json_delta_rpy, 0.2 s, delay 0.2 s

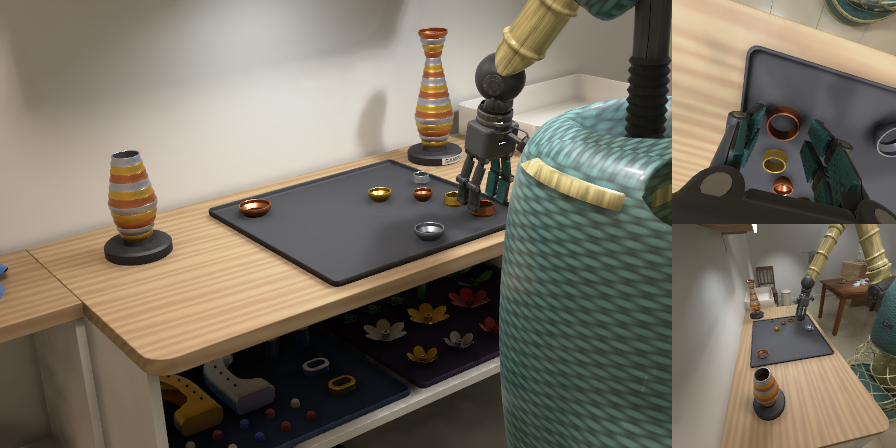R 603 -338 43, 19 -2 -98, 10 100 0, 57. Camera -550 919 669, 73 -57 -37, -63 -77 -5

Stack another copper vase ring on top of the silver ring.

{"arm": {"position": {"x": 0.3, "y": -0.3, "z": -1.9}}}
